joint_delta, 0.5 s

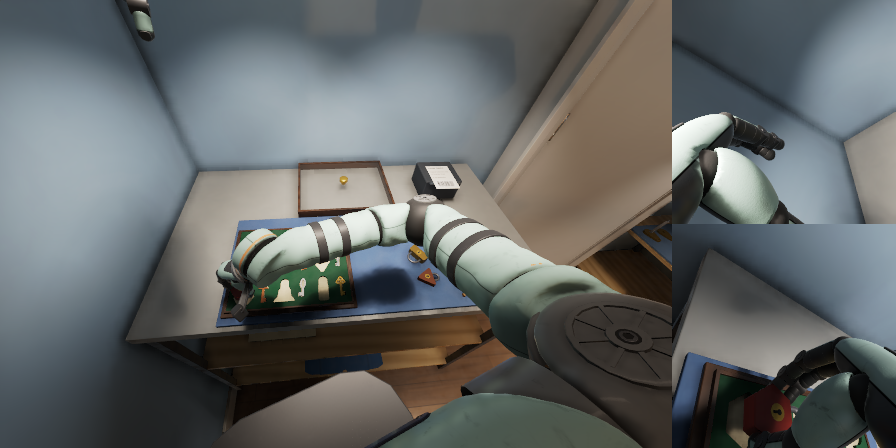R joints 64 28 -71 110 59 -83 78, 409 57 60, 0 -1 -100, 76 65 -1, 33, tips 13 16 104, 21 62 106, 5 62 105. L joints 150 42 -102 83 133 -100 100, 480 29 515, 13 15 -98, -98 -11 -15, 81, tips 13 10 103, 18 -89 104, 3 -90 105. Torso joints 288. Base. Head -22 45. Camera 111 -30 563, 60 -27 -76, -38 -93 3

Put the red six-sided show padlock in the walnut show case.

R485485493479472517494485t501513497i499493499m500493498 L500501500500499501500500 B500500500
